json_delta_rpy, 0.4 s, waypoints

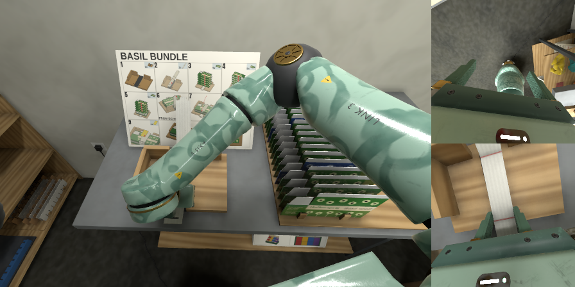R 384 18 45, 39 -12 -91, -29 -96 1, 43. L 309 586 101, -6 -5 -100, 67 -74 0, 110. Base. Head -15 50. Camera 135 -19 536, 62 -17 -77, -26 -97 0

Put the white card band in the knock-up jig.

{"right": {"position": {"x": 14.7, "y": -1.3, "z": -13.1}, "rotation": {"roll": 0.9, "pitch": 2.4, "yaw": 0.3}, "grip": 0.31}, "left": {"position": {"x": 0.3, "y": -1.0, "z": 0.0}}, "base": {"forward": -0.1, "left": 0.2, "turn_left": 0.1}, "head": {"pan": 0.1, "tilt": 0.0}}
